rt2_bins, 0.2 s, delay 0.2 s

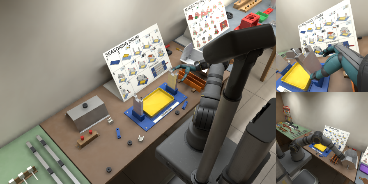R 395 -234 107, 1 92 -40, 100 -3 -4, 70, tips 12 -2 104, 20 80 105, 5 81 105. Base. Camera -234 685 1116, 50 -48 -72, -70 -71 -1

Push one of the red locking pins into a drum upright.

0 129 128 133 127 129 129 38 128 130 128 128 127 128 128 126 128 128 128 128
